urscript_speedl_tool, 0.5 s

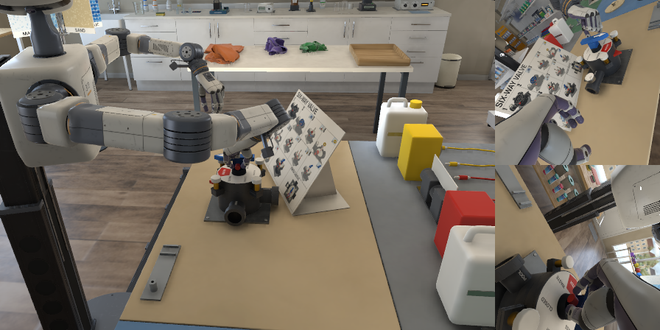R -43 572 1070, 1 90 44, -100 1 0, 9, tips 15 30 124, 16 64 126, 7 45 63, -10 43 57, -21 41 52. L -150 528 1426, 0 100 0, -72 0 70, 35, tips 15 -22 124, 23 -71 125, 7 -72 125, -10 -40 66, -21 -40 59. Base. Camera 1552, -1 47 88, 100 2 0

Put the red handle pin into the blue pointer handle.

speedl(in_tool([0.008, 0.001, -0.016, 0.00, 0.00, 0.00]), a=5) # right
rq_move(220) # right
set_thumb([0.000, 0.000, 0.000]) # right
set_index([0.000, 0.000, 0.000]) # right
set_middle([0.000, -0.001, 0.016]) # right
set_ring([0.000, -0.003, 0.013]) # right
set_little([-0.001, -0.005, 0.010]) # right
speedl(in_tool([0.000, 0.000, 0.000, 0.00, 0.00, 0.00]), a=5) # left
rq_move(163) # left
set_thumb([0.000, 0.000, 0.000]) # left
set_index([0.000, 0.000, 0.000]) # left
set_middle([0.000, 0.000, 0.000]) # left
set_ring([0.000, 0.000, 0.000]) # left
set_little([0.000, 0.000, 0.000]) # left
set_base([0.000, 0.000, 0.000])
